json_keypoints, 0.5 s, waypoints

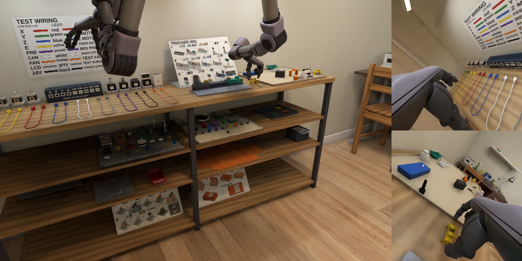R 369 -581 892, 0 0 -100, -23 -97 0, 37, tips 15 11 124, 24 82 126, 5 44 75, -11 40 66, -27 38 60. L 472 334 1141, 12 23 -97, -62 -74 -25, 96, tips 15 12 123, 26 -105 124, 5 -106 125, -16 -106 122, -40 -102 103. Base. Camera -711 622 1236, 75 -52 -39, -59 -81 -5
{"right": {"points": [369.4, -581.3, 1012.3, 375.5, -553.3, 892.3, 362.5, -609.0, 892.3], "thumb": [14.9, 10.6, 124.5], "index": [23.7, 81.9, 125.5], "middle": [5.0, 43.7, 74.6], "ring": [-11.3, 39.9, 66.1], "little": [-27.0, 37.5, 59.8]}, "left": {"points": [458.3, 306.8, 1256.5, 436.3, 291.0, 1126.0, 508.5, 377.1, 1155.0], "thumb": [15.0, 12.0, 123.1], "index": [25.9, -105.4, 124.4], "middle": [5.0, -106.2, 125.3], "ring": [-16.1, -106.3, 121.7], "little": [-39.7, -102.0, 103.2]}, "base": [0.0, 0.0, 0.000]}

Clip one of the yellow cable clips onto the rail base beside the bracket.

{"right": {"points": [367.8, -581.5, 994.2, 374.4, -553.9, 874.3, 362.8, -608.0, 874.0], "thumb": [14.9, 12.6, 124.5], "index": [23.7, 79.9, 125.5], "middle": [5.0, 43.0, 74.0], "ring": [-11.4, 40.0, 65.7], "little": [-27.2, 37.7, 59.4]}, "left": {"points": [458.6, 306.8, 1256.6, 436.2, 291.2, 1126.2, 508.6, 377.1, 1155.0]}, "base": [-0.1, -0.5, 0.000]}
